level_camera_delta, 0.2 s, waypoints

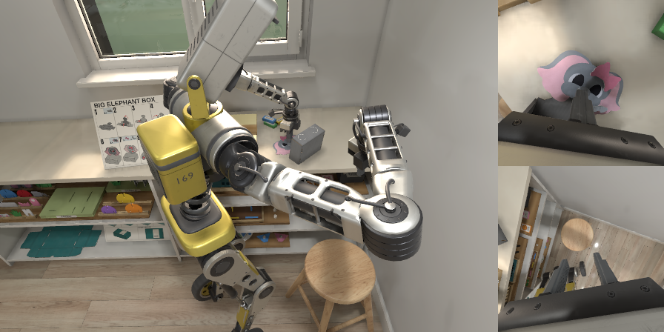R 295 606 605, 18 98 11, 53 0 -85, 46. L 140 887 1155, 0 100 0, 50 0 86, 0. Base. Camera 923, -4 67 74, 100 5 0

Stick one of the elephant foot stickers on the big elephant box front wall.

R500500500 L462482487500515500501 B500500500
